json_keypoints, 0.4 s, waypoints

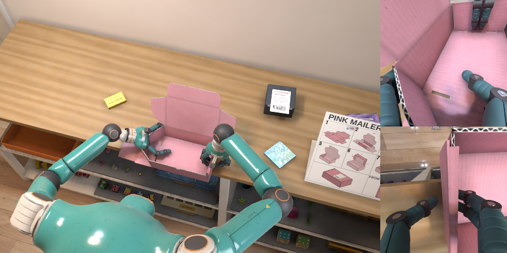R 495 -162 28, 0 14 -99, 1 99 14, 24, tips 0 -18 143, 12 23 146, -12 23 146. L 540 46 23, 35 -80 -48, -94 -29 -19, 74, tips 0 40 145, 12 -52 146, -12 -50 146. Base. Camera -222 -340 1459, 50 19 -84, 29 -96 -4
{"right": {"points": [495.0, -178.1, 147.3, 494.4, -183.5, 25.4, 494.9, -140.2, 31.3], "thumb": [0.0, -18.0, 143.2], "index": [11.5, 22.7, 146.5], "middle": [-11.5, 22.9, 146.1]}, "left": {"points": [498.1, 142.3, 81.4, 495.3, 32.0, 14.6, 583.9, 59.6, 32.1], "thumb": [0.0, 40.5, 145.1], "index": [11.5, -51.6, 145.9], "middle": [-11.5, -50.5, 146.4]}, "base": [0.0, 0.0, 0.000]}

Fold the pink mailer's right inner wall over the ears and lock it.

{"right": {"points": [496.0, -179.7, 147.9, 495.6, -175.1, 27.4, 495.9, -151.2, 30.7], "thumb": [0.0, -9.9, 141.1], "index": [11.5, 9.3, 143.1], "middle": [-11.5, 11.5, 143.7]}, "left": {"points": [496.1, 142.2, 72.2, 490.0, 32.7, 2.0, 584.8, 61.1, 22.0], "thumb": [0.0, 48.5, 145.7], "index": [11.5, -48.7, 146.5], "middle": [-11.5, -50.3, 146.3]}, "base": [0.0, -0.1, 0.000]}
